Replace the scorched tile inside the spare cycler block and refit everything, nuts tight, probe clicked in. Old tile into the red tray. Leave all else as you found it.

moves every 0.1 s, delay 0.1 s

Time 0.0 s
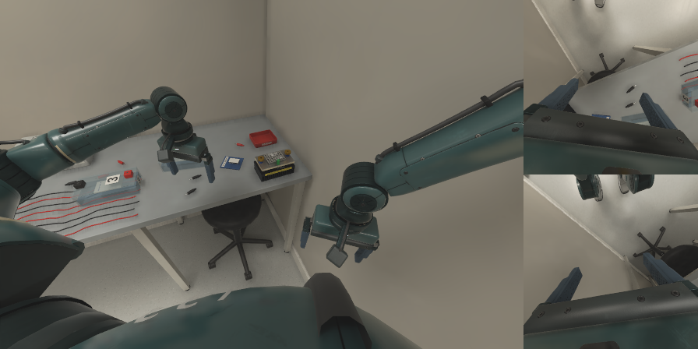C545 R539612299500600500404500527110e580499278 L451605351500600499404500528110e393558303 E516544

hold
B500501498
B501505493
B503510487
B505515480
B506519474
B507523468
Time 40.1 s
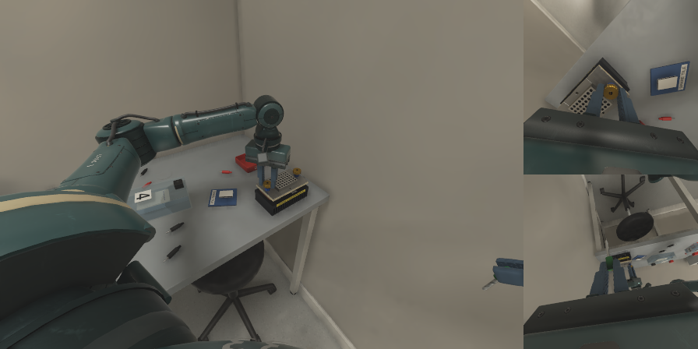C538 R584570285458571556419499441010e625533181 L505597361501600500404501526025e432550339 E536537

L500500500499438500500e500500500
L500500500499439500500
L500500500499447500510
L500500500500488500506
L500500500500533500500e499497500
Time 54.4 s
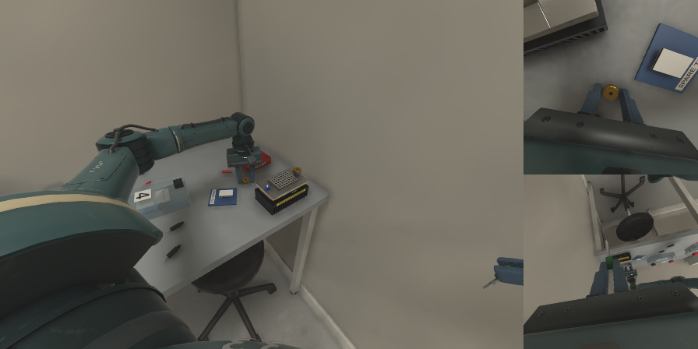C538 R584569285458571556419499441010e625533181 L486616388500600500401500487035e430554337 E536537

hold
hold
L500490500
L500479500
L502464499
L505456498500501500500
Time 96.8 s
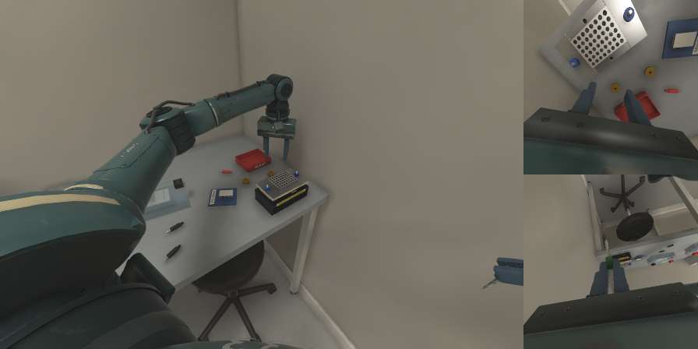C538 R584569285458571556419499441010e625533181 L513590387500600500405500531055e453545343 E536537

L508500468500536500506
L507501472500534500500
L505501477499530500500
L504501482499519500500
L504502486500507500500
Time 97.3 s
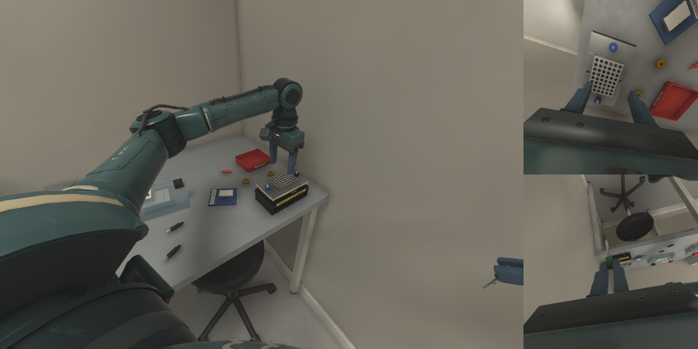C538 R584569285458571556419499441010e625533181 L516590373500600500439500580064e448546342 E536537

L503502491
L501501497
hold
hold
hold
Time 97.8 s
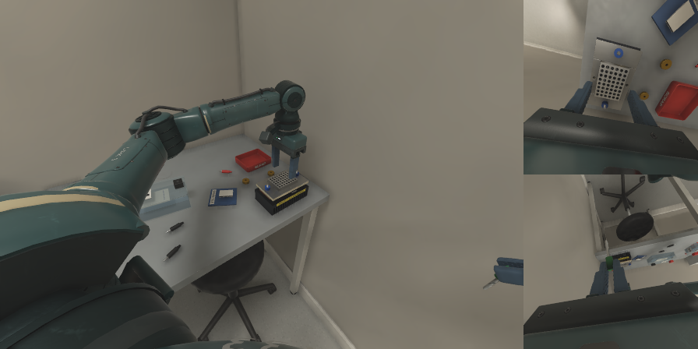C538 R584569285458571556419499441010e625533181 L517590369500600500441500581064e447547342 E536537

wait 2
L500506500
L500513500500501500500
L500518500e500505500
L500518500e500504500
L500515500e500503500
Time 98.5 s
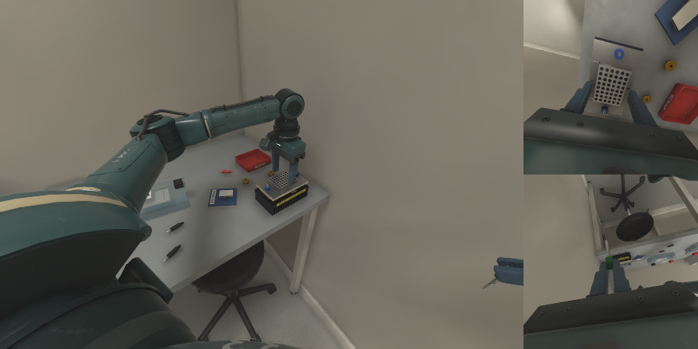C538 R584570285458571556419499441010e625533181 L517596369500600500442500582064e447549342 E536537

L500511500
L500506500
hold
hold
L500500500500500500480
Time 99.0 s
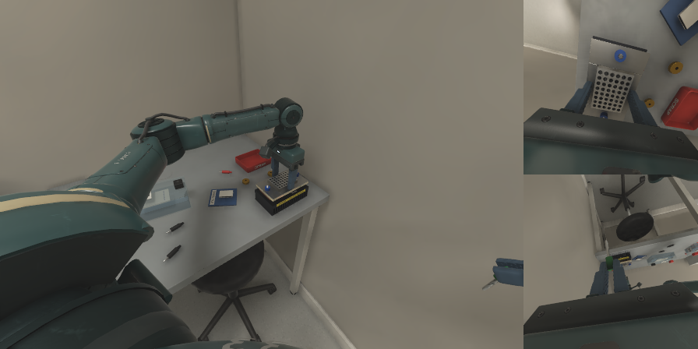C538 R584570285458571556419499441010e625533181 L517600369500600500442500582064e447550342 E536537

hold
hold
hold
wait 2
L500492501
L500484501
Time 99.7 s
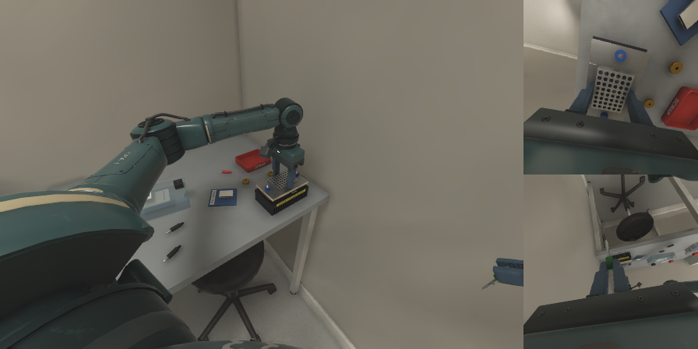C538 R584570285458571556419499441010e625533181 L517600369500600500442500582056e447550342 E536537

L500476500
L500474499
L497474497
L492473494
L480479486
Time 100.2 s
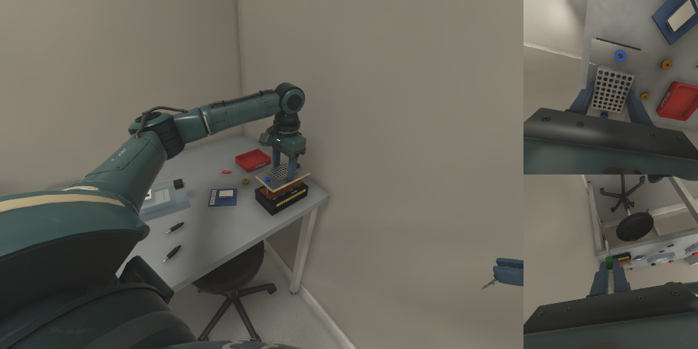C538 R584570285458571556419499441010e624533181 L516590369500600500442500582056e447547342 E536537

L470488477
L462497472
L459498469
L458500468e453498482
L458502468e455496479
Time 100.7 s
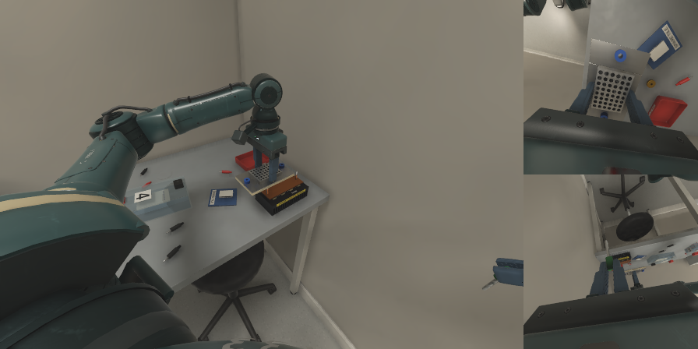C538 R584570285458571556419499441010e625533181 L501585358500600500442500581056e429546338 E536537

L461510471500500501500e459499477
L466521474e462502476
L476534481e471504480
L484542488
L493541495
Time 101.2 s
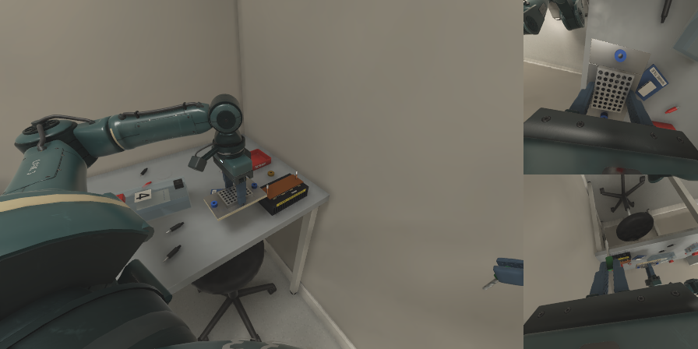C538 R584570285458571556419499441010e625533181 L482594344500600500442500582056e409546326 E536537

L498535498
L500525500
L500516500
L500510500
L500508500
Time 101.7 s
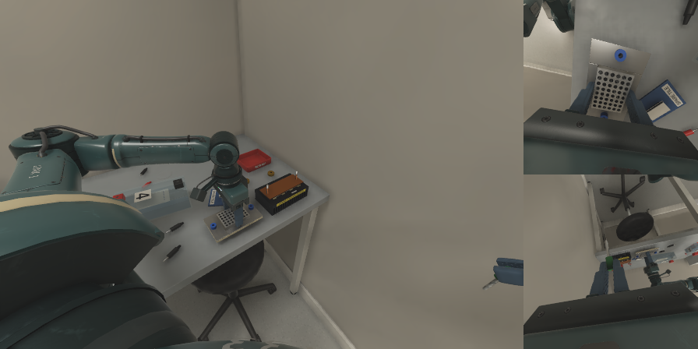C538 R584570285458571556419499441010e625533181 L480611342500600500442500582056e407549325 E536537

L500504500
hold
hold
L500501500500500500510
L500500501
hold
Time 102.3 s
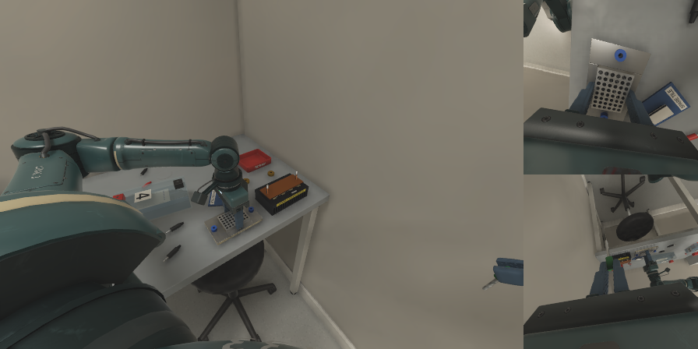C538 R584570285458571556419499441010e625533181 L480613342500600499442501582057e407549325 E536537

hold
L500499500
hold
hold
hold
L500491500
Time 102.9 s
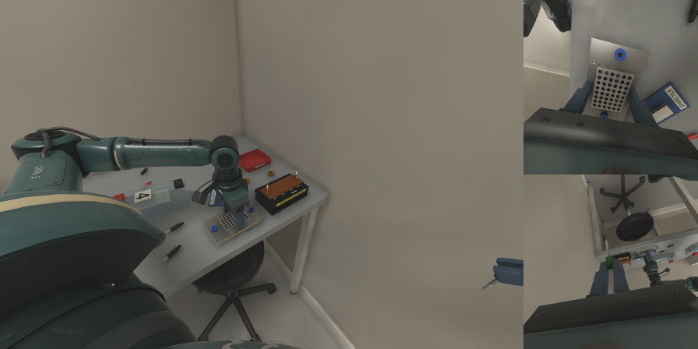C538 R584570285458571556419499441010e625533181 L480613342500600500442500582066e407549325 E536537

L500480500
L503466502
L507457505
L518458513
L529466521500500500497e530496522
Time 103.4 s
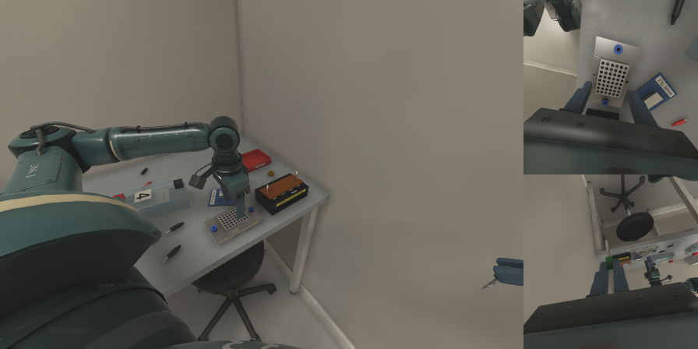C538 R584570285458571556419499441010e625533181 L482600344500600500442500582066e408547326 E536537

L538480528e542497526
L542491531e545500524
L545498533e549501522
L545500533
L541504531
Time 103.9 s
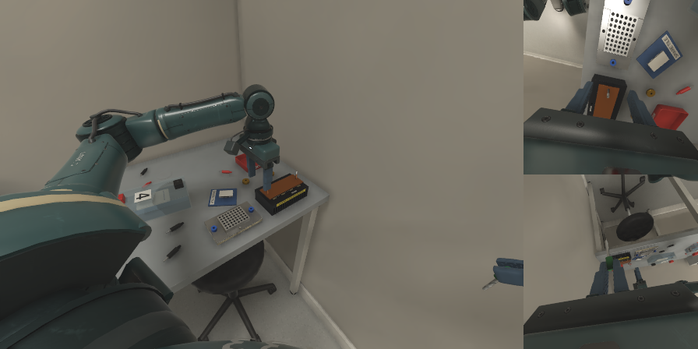C538 R584570285458571556419499441010e625533181 L501590358500600499442500582063e429546338 E536537

L535508527
L523513518
L513515510
L505511504
hold
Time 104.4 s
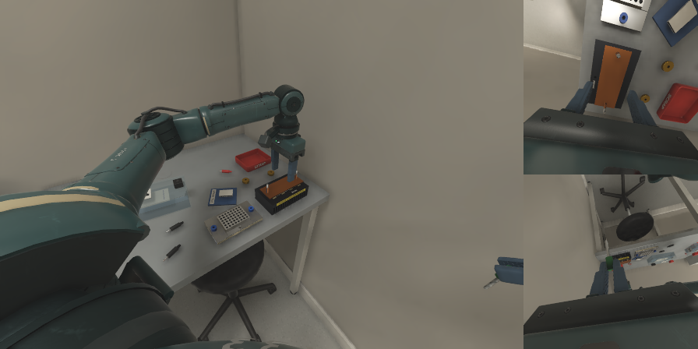C538 R584569285458571556419499441010e624533181 L517594369499600500442500582063e447548342 E536537

hold
hold
hold
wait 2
L500506500
L499512500
